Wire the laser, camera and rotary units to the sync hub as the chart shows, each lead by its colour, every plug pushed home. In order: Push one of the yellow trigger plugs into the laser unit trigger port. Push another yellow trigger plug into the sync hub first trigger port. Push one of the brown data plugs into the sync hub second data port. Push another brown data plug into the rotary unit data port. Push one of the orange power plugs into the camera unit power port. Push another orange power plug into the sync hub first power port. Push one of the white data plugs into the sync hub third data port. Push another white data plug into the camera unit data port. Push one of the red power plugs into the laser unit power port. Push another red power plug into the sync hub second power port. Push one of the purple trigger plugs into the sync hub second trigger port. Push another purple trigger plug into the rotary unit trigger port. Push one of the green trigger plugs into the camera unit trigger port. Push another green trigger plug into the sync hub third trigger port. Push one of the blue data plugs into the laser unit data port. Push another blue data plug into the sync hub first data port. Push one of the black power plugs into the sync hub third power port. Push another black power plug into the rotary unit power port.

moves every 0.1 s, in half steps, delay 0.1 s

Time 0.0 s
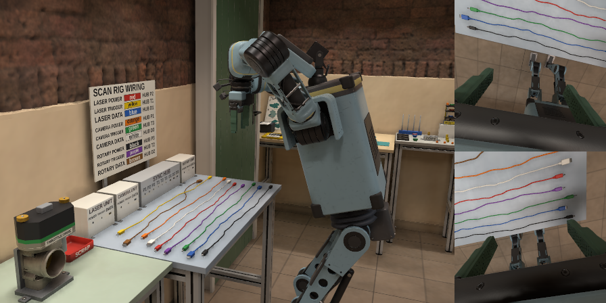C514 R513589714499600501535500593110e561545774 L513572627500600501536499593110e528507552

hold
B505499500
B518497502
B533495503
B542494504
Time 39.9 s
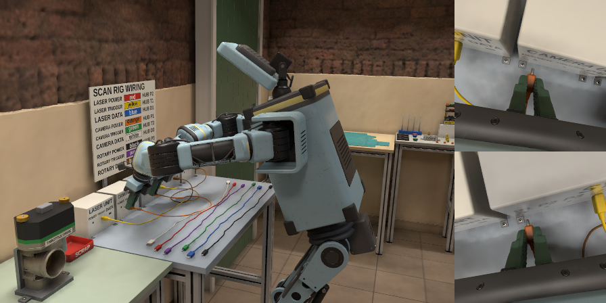C514 R425649672461591515536500593012e502584716 L410650634461591515535499594012e457582555

L500500500500500500500
hold
hold
R496500501 L496498501
R491500502 L491496504
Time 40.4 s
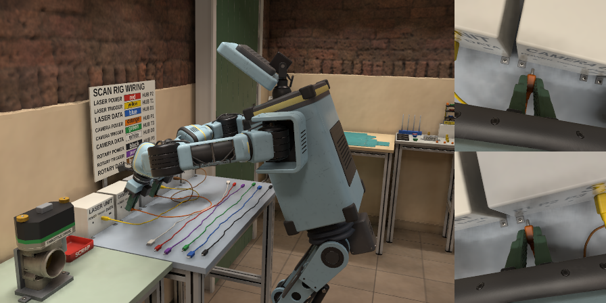C514 R425650672461591515536500593012e502585716 L410651634461591516535499593012e458583554

R489500501 L488498505
R491500504 L491500504
R491500504 L493500504
R491500504 L491500504
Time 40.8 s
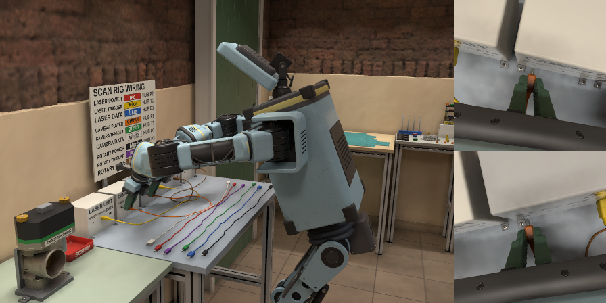C514 R423650672461591515536500593012e502585714 L408650634461591516535499593012e457583556

R490500506 L489500503
R488500505 L487500503
R482500508 L482500508
R477500509 L477500509
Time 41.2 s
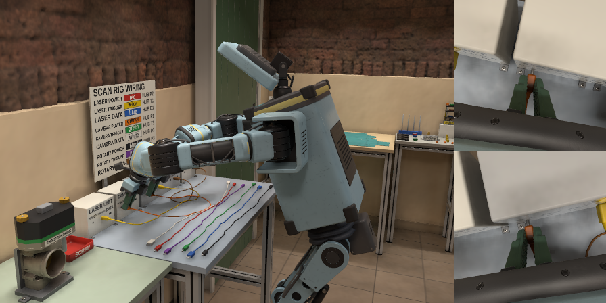C514 R422649673461591515536500593012e501585713 L407650635461591516535499594012e457583557

R473500510 L475500510
R473502510 L473500510
R475502510
L482500508
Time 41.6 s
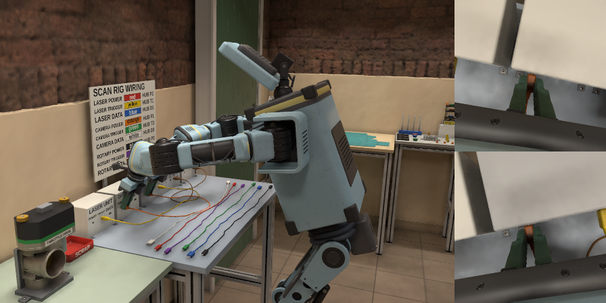C514 R420649674463592515536500593012e501586711 L405650636463592515535499594012e456583559

hold
hold
R491500502 L493500502
R502500499 L502500499e501492488
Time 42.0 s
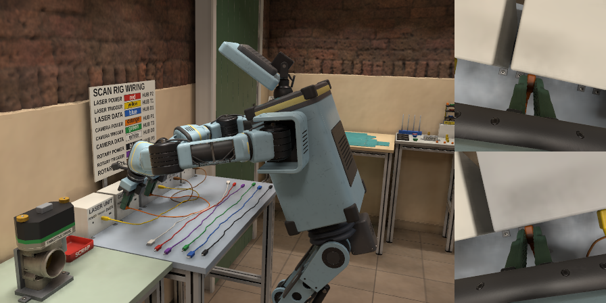C514 R420649674462591515536500593012e501586711 L405650636462591515535499594012e456583560

R505500497 L504500499
L504500499
hold
hold
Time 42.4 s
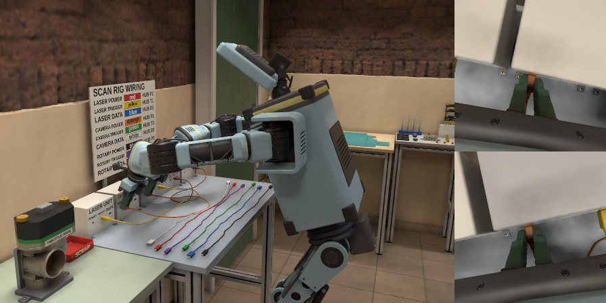C514 R420649674460591515536500593012e501585713 L405650636461591516535499594012e456582558

R504500499500500500510 L504500499500500500510
hold
hold
hold
R501492502500504500500 L498492500500496500500
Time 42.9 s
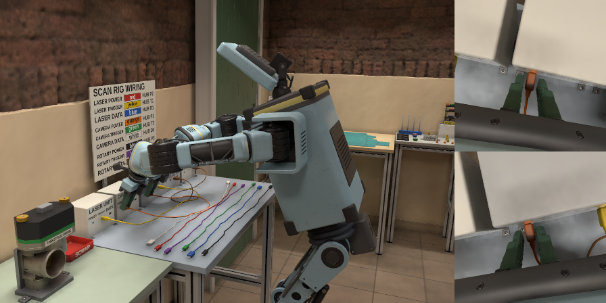C514 R421649673460590515536500593022e501585713 L406650635460590516535499594022e457582558

R505476505500510500500 L501476496500490500500
R516464518500518500500 L507462489500482500500
R534462537500528500500 L514456479500470500500
R550472554500536500504 L520468468498464500504
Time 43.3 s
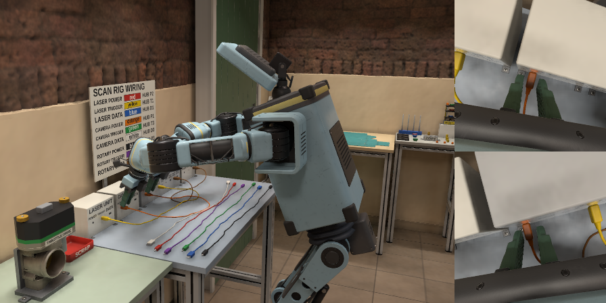C514 R422645675461590518543500590022e501583715 L406645634459590513528499596022e456580557

R563486568500538498500 L524484461500462500500
R572498576500538498500 L528498455500462500500
R573502576500538500500 L528500454500460500500
R575502577500538500500 L530500454500460500500
